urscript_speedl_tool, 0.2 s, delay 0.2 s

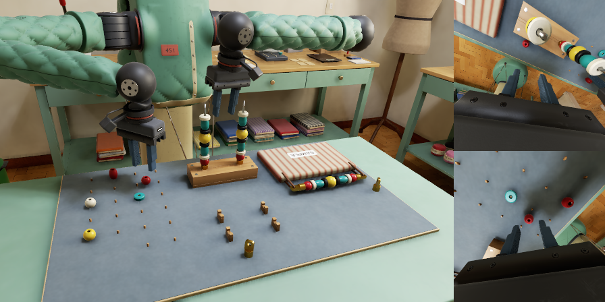R -192 430 713, 0 100 0, -90 0 44, 39. L 5 329 837, -10 99 6, -84 -5 -53, 39. Camera 500, 2 48 88, 100 -4 0

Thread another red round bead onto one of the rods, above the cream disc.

speedl(in_tool([0.000, 0.000, 0.000, 0.00, 0.00, 0.00]), a=5) # right
rq_move(164) # right
speedl(in_tool([0.051, -0.046, 0.181, 0.10, 0.54, 0.39]), a=5) # left
rq_move(165) # left
